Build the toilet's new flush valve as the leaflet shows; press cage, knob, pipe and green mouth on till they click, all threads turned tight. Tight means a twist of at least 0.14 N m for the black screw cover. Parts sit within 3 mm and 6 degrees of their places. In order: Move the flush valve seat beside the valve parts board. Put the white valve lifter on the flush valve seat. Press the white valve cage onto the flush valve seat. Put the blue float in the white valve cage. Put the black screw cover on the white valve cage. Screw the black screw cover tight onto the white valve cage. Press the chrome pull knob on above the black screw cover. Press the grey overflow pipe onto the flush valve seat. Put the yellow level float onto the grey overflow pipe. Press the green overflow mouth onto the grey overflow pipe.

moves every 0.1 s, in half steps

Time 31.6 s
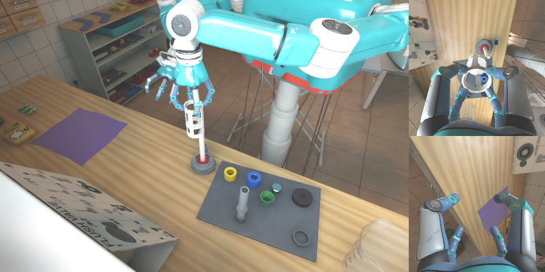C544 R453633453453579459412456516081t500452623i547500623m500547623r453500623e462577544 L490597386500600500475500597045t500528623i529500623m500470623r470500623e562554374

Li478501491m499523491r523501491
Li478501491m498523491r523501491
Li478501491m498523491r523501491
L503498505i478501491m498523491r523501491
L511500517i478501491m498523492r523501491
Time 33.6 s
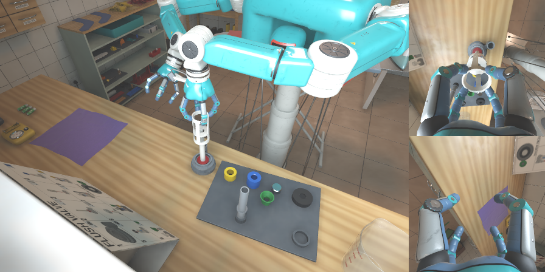C544 R453633453453579459412456516081t500452623i547500623m500547623r453500623e462577544 L495614394500600500475500597045t500528623i529500623m500470623r470500623e564564371

L503510501i478501491m498523491r523501491
Li478501491m498523491r523501491
Li478501491m497523491r523501491
Li478501491m497523491r523501491
L501500502i478501491m497523491r523501491
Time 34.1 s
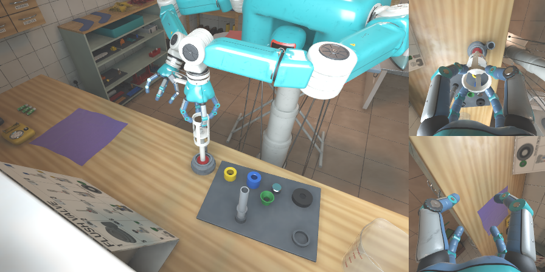C544 R453633453453579459412456516081t500452623i547500623m500547623r453500623e462577544 L495615394500600500475500597045t500528623i529500623m500470623r470500623e564565371

L501514502i478501491m497523491r523501491
L501532502i478501491m497523491r523501491
L500542500i478501491m497523491r523501491
L502544499i478501491m497523491r523501491
L501546502i478501491m497523491r523501491
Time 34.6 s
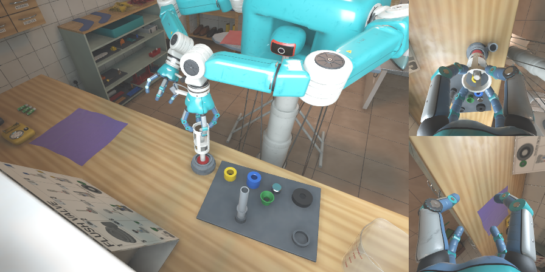C544 R453633453454579459412456516081t500452623i547500623m500547623r453500623e462577544 L495625394500600500475500597045t500528623i529500623m500470623r470500623e564570372

L501544502i478501491m497523491r523501491
L501542502i478501491m497523491r523501491
L501534502i478501491m497523491r523501491
L502518499i478501491m497523491r523501491
L502504499i478502491m497523491r523501491
